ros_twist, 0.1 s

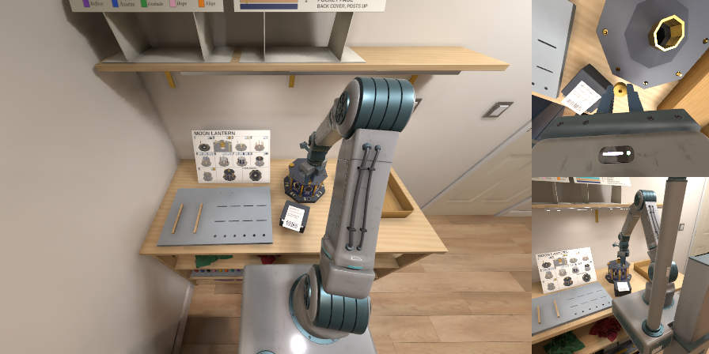R 533 -58 183, 1 0 -100, 52 -85 1, 22. Base. Head -1 49. Camera 2 149 812, 66 -1 -75, -1 -100 0

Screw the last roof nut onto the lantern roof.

twist: {linear: {x: 0.126, y: -0.188, z: 0.051}, angular: {x: 0.01, y: 0.01, z: 1.32}}
gripper: {position: 0.015}
cmd_vel: {linear: {x: 0.000, y: 0.000}, angular: {z: 0.00}}
head: {pan: 0.00, tilt: 0.00}
